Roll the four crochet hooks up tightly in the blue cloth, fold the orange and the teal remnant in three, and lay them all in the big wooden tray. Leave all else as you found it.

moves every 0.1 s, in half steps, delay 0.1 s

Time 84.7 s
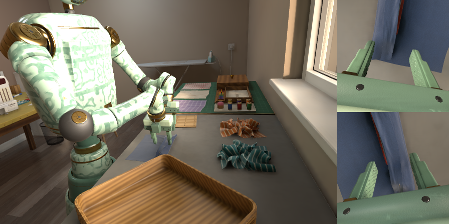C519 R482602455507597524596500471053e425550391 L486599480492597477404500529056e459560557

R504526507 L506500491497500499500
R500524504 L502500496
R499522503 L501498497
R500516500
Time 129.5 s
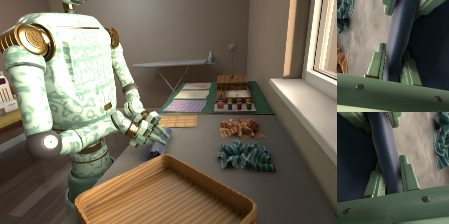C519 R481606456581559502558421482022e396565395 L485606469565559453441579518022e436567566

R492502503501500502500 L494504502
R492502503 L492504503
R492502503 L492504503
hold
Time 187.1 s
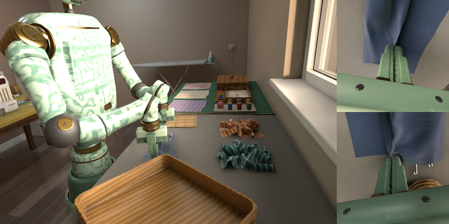C519 R473608434500600500600500496002e418552386 L482607482500600500401500511002e452565546

R504486500 L503488501
R506486501501502502500 L504488502
R507488500 L506488501
R509488499500502500500 L506488501500502500500
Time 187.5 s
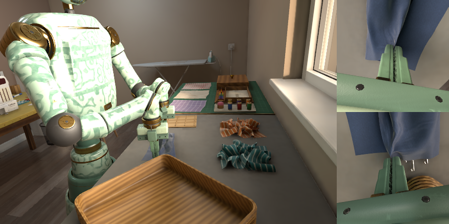C519 R474605434500600500600500495002e419551386 L483604483500600500401500511002e452565546

R510488501 L507488500
R510488501500502500500 L508490502
R510490501 L508490502
R510492501500502500500 L508492502
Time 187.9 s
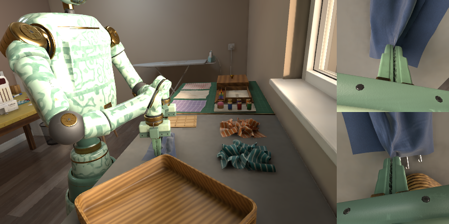C519 R476602434500600500600500494002e421550386 L485602483500600500401500512002e453565546

R510492501 L508492502
R507494500 L506494501500502500500
R504496500 L503496501
hold
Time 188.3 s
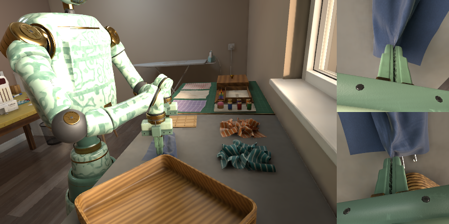C519 R478601434500600500600500493002e423549387 L486601483500600500401500512002e455564546

R500498500
L500500500
hold
R500498500 L500498500
R506492501500502500500 L504494500
R512486500 L508488502
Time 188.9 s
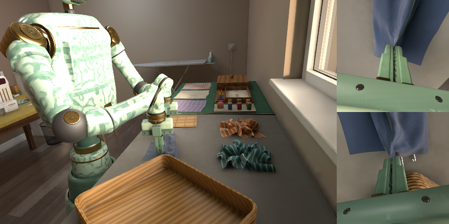C519 R479601434500600500600500493002e423549387 L487600483500600500401500513002e455564546

R519478500500502500500 L514484503
R524474501 L518482503e524486504
R529476501500502500500 L520482502e530482507
R529480501 L522486501498500501500e528482506
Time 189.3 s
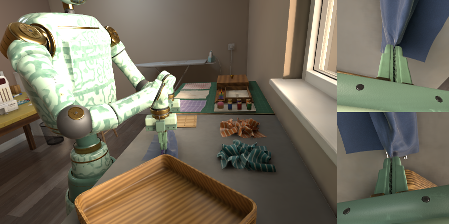C519 R483596434500600500600500492002e427546387 L490597483500600500401500513002e458562546

R529488498500502500500 L524492501
R531492497 L524496501
R532498499499502498500 L526498500500498500500
R534500498 L528502499
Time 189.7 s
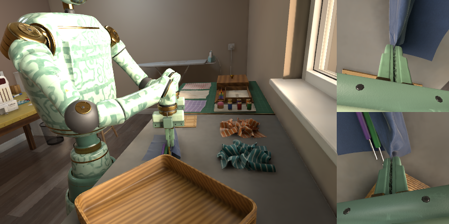C519 R490594433500600500600500491002e431544390 L495596484500600500401500512002e463559546

R537502498502502499500 L528502499
R537502495 L528504499
R536504496 L528506499499498498500
R536504496499502498500 L528506499
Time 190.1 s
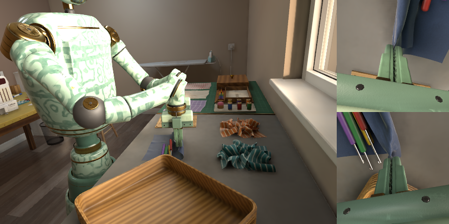C519 R498595432500600500599500490002e435543394 L502597483499600500401499511002e465558544

R533506496 L528506499
R531508497 L525508498
R528512496 L522512498
R528518496 L519516497
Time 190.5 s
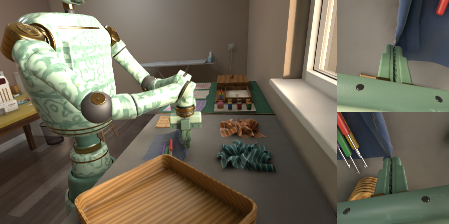C519 R505596432500600500599500489002e440541398 L507599483500600499401500511002e467556542

R526524496 L521520499
R524526497 L521522499
R522528498 L516524499
R519528497 L513524499
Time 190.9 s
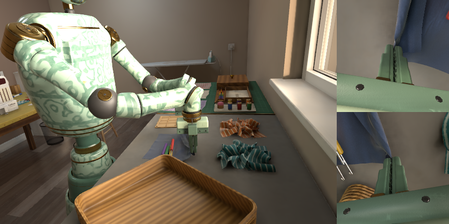C519 R511602431500600500599500489002e443540404 L512603482500600499401500511002e468556540

R513526499 L512522500
R510522496 L510518501
R505518497 L506514501
R504512500 L503510501
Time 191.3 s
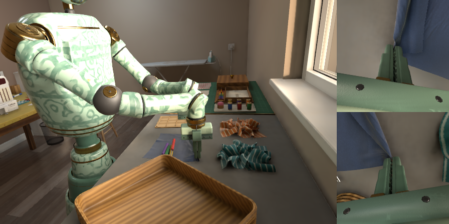C519 R514608430500600500599500489002e445539409 L515608482500600499401500511002e468555538

hold
R500500500 L500500500
hold
hold
R500500500500500500512 L500500500501500502512
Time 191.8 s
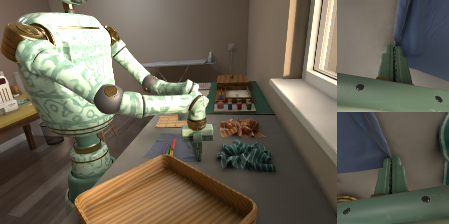C519 R514609430500600500599500489002e446539410 L515609482500600499401500511002e468555538

hold
hold
hold
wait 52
R502486499 L501486502
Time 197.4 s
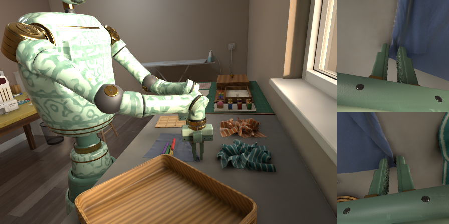C519 R514609430500600500599500489014e446538410 L515609482499600500401499511014e469555538

R503472498500500500503 L504472502502500499503
R503462498498498501500 L504460502
R501458497 L502458499
R491462496 L494462494499500498500
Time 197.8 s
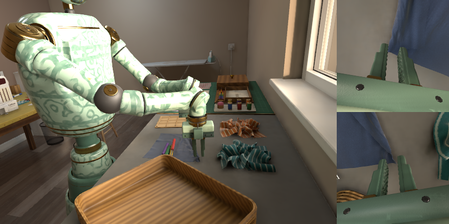C519 R515604430500600500599500489017e446537409 L515604482500600500401500511017e470554538

R477470498501502502500 L485468488
R461478498 L472474478500502500500
R449480501500502500497 L461478465500504500503e489508479
R442488501 L458486463500504500500
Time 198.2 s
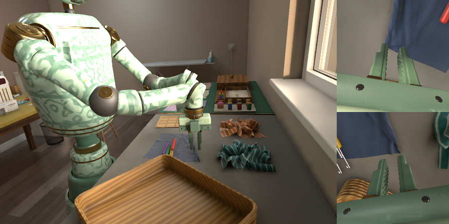C519 R511597430500600500599500489017e443539402 L512597480501600500401501511017e470554537

R444492502 L455492462501504502500
R450496503501502502500 L459496465
R453500504 L463498467500502500500
R454502503 L463502467
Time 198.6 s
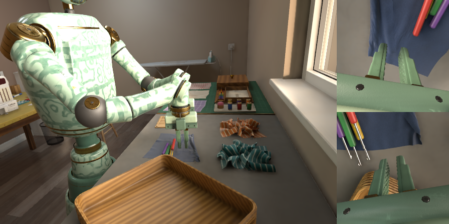C519 R499595430500600500599499488014e436543394 L503595472500600500401500514020e467555532

R456504502 L463502467
R463504502500502500500 L467504471500502500500
R469504503 L472506475500502500503
R476504503 L478506481
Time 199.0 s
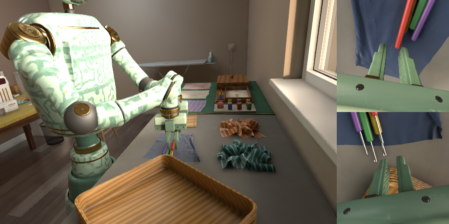C519 R490596430501600500599499487014e430545389 L496596465501600500401500515020e465557528

R482502502 L484504486
R491502501
L497500499
hold
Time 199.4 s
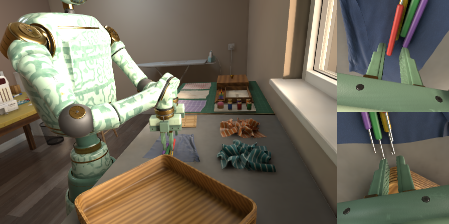C519 R486596431500600500599500486014e428546388 L492597462500600500401500515023e463557526

hold
L502502506
R498500501 L503504512
R499502503501502502500 L503508519
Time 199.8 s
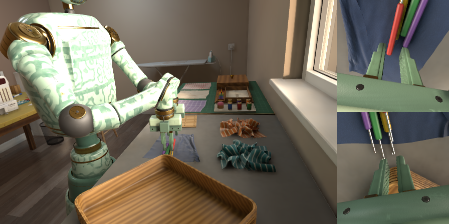C519 R486597431500600500599500486014e428546388 L493597462500600500401500515023e463557527

R500506504 L503512524
R500506504 L504516521
R499508503 L503518519
R499510503 L501520513498502501500
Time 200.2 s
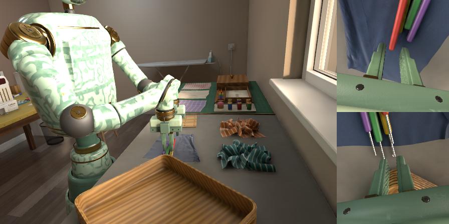C519 R487598431499600500599501485014e428546389 L494600467500600500401500515023e463558531

R499510503 L501520509
R499510503 L502520506500500500500
R499508503 L500518504
R499508503 L498514501
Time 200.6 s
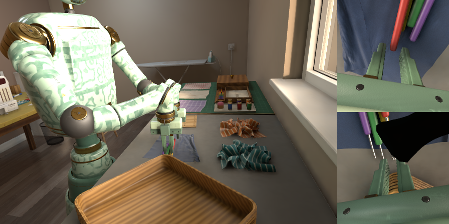C519 R487600432499600500599501486014e428547390 L494605469500600500401500516023e462559533

L498510501
R500502500
L498502501
hold
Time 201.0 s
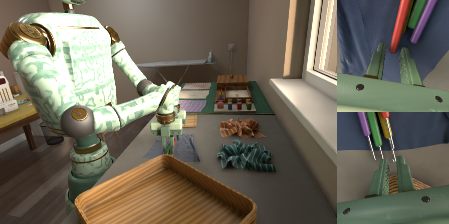C519 R487601432499600500599501485014e428548390 L494606469500600500401500516023e461560533

hold
L500498500
hold
L500498500500500500497
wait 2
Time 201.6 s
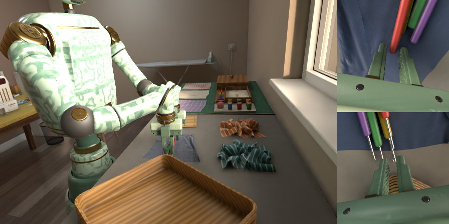C519 R487601432499600500599501485014e428548390 L494607469500600500401500516020e461560533

hold
L499500498500500500497
hold
L500500500500500500497
hold
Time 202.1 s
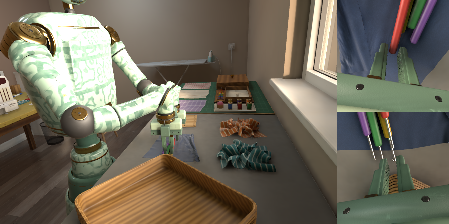C519 R487601432499600500599501485014e428548390 L494607469500600500401500516017e461560533

L498498501500500500496
L498498501
L498500501500500500497
hold
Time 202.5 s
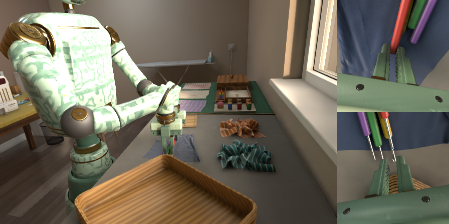C519 R487601432499600500599501485014e428548390 L494607469500600500401500516011e461560533

hold
L500498500
hold
hold
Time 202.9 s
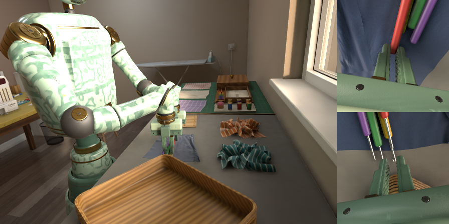C519 R487601432499600500599501485014e428548390 L494607469500600500401500516010e461560533

hold
R498500501 L500494500
L500490500
R498504501 L498486501
R500506500 L499482503e496502498
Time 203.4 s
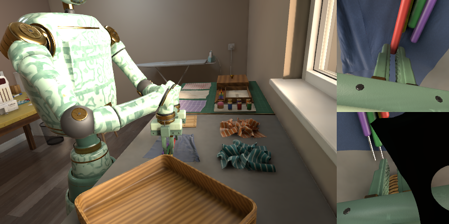C519 R487601432499600500599501485014e427548390 L494606469500600500401500516010e462559533

R500508500 L502480503
R500508500499498498500 L501480502
R498512501 L502482503
R498516501 L503484505500502500500
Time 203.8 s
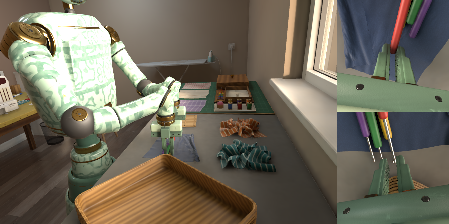C519 R487603432500600500599500486014e427548391 L494602469500600500401500516010e462559533

R499516503 L504486507
R501514502 L505488504500502500500
R499512503 L504490502
R498508501 L502494503
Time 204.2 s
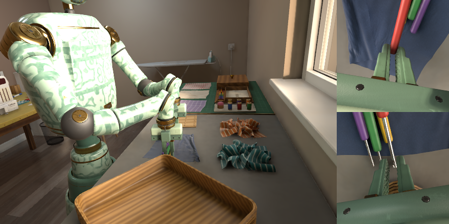C519 R487607433500600500599500486014e427549392 L495599470500600500402500517010e463559534

R500504500 L501496502
hold
hold
hold
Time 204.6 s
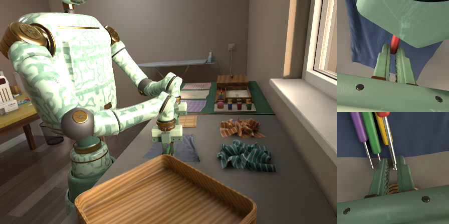C519 R487608433500600500599500486014e426550392 L496598471500600500402500517010e463558534

hold
hold
R498498501
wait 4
R500504500
R500506500
R498506501
R498506501502502499500
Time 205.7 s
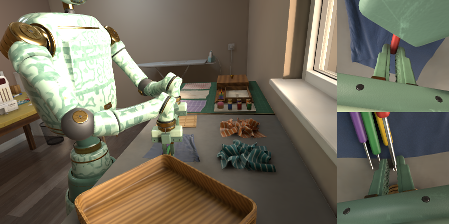C519 R487609433500600500599500486014e426550392 L495598471500600500402500517010e463558534

R500506500
R501504497
hold
hold
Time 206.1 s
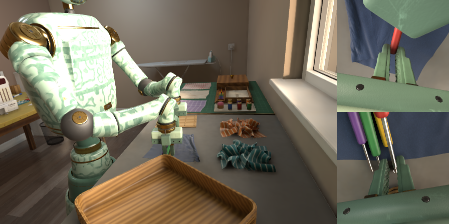C519 R487610433500600500599500485014e426551393 L495598471500600500402500517010e463558534

hold
R498498501500500500497
hold
hold
